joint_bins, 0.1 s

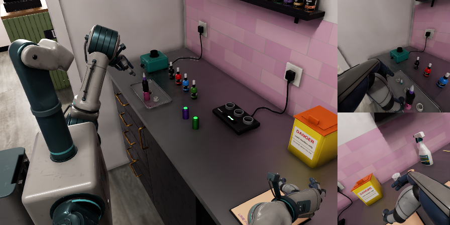R joints 116 64 58 107 42 17 -54, 656 -149 159, 37 83 -42, 91 -41 0, 60, tips 15 10 122, 24 85 123, 7 85 123, -8 31 78, -18 32 70. L joints 153 9 -82 113 103 -44 -29, 300 683 179, 58 -2 -82, -2 -100 0, 37, tips 15 -9 122, 15 -86 123, 6 -36 87, -9 -32 78, -18 -32 70. Torso joints 779. Camera 218 -593 798, 16 80 -58, 97 -23 -6

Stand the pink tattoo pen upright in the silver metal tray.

127 128 128 128 128 128 128 166 128 128 128 128 128 128 128 128 128 128 128 128 128 128 128 130 127 123 124 121 123 137 101 128 128 128 128 128 128 128 128 128 128 128 128 128 128 128 128
